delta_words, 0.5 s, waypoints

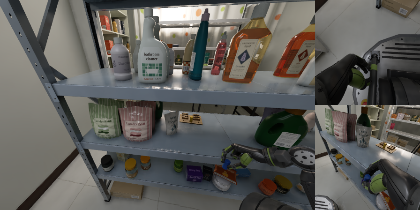R 302 440 280, -49 87 -8, -29 -8 95, 12, tips 16 34 124, 23 60 124, 6 62 125, -10 43 56, -22 42 51. L -181 966 -139, 57 82 -4, 73 -52 -44, 17, tips 15 -30 124, 23 -62 125, 6 -63 125, -10 -41 66, -21 -39 60. Base. Head -29 29. Camera 1286, 0 48 88, 100 0 0

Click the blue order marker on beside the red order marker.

R right 6 down 17 near 54 tipnear 1 ccw 6 close 12t499518494i499494498m500488495r500500500l500500500 L right 0 close 1t500500500i500499500m500500500r500500500l500500500 B500500500
